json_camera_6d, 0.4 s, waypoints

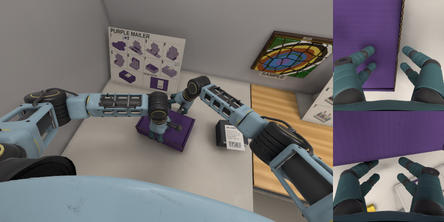R 49 -20 749, -34 35 87, -85 -52 -13, 36, tips 18 -26 132, 19 26 131, -19 26 131, -19 -26 131. L -26 95 653, 0 51 86, -41 78 -46, 50, tips 19 33 132, 19 -33 131, -19 -33 131, -19 33 131. Base. Head 13 59. Camera 1515, 0 -52 -86
{"right": {"position": [0.049, -0.020, 0.749], "rotation": [-0.408, 0.781, -0.473, -0.846, -0.518, -0.125], "gripper": 0.036, "thumb": [0.018, -0.026, 0.132], "index": [0.019, 0.026, 0.131], "middle": [-0.019, 0.026, 0.131], "ring": [-0.019, -0.026, 0.131]}, "left": {"position": [-0.026, 0.095, 0.653], "rotation": [0.910, 0.355, -0.214, -0.415, 0.782, -0.465], "gripper": 0.050, "thumb": [0.019, 0.033, 0.132], "index": [0.019, -0.033, 0.131], "middle": [-0.019, -0.033, 0.131], "ring": [-0.019, 0.033, 0.131]}, "base": [0.000, 0.000, 0.000], "head": [0.235, 1.027]}

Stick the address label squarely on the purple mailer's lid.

{"right": {"position": [0.064, -0.038, 0.698], "rotation": [-0.468, 0.772, -0.430, -0.807, -0.571, -0.148], "gripper": 0.026, "thumb": [0.018, -0.020, 0.131], "index": [0.019, 0.022, 0.131], "middle": [-0.019, 0.021, 0.131], "ring": [-0.019, -0.021, 0.131]}, "left": {"position": [-0.028, 0.064, 0.639], "rotation": [0.719, 0.542, -0.435, -0.681, 0.675, -0.284], "gripper": 0.039, "thumb": [0.019, 0.028, 0.131], "index": [0.019, -0.028, 0.131], "middle": [-0.019, -0.026, 0.131], "ring": [-0.019, 0.028, 0.131]}, "base": [0.000, 0.000, 0.000], "head": [0.235, 1.026]}
